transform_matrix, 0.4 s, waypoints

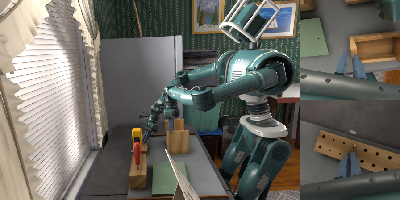R 598 -115 803, 40 22 -89, 50 -87 0, 6. L 445 -5 914, 0 -1 -100, -35 -94 1, 15. Base. Camera 555 1122 1351, 0 -97 -23, -100 1 -4
right matrix: 0.771 0.495 0.399 0.598 0.442 -0.869 0.223 -0.115 0.457 0.005 -0.889 0.803; gripper: 0.006
left matrix: 0.935 -0.353 0.003 0.445 -0.353 -0.935 -0.014 -0.005 0.008 0.012 -1.000 0.914; gripper: 0.015
base: 0.000 0.000 0.000

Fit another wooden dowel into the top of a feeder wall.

right matrix: 0.773 0.496 0.395 0.600 0.442 -0.868 0.225 -0.115 0.455 0.000 -0.891 0.809; gripper: 0.000
left matrix: 0.936 -0.351 0.002 0.444 -0.351 -0.936 0.004 -0.003 0.000 -0.005 -1.000 0.904
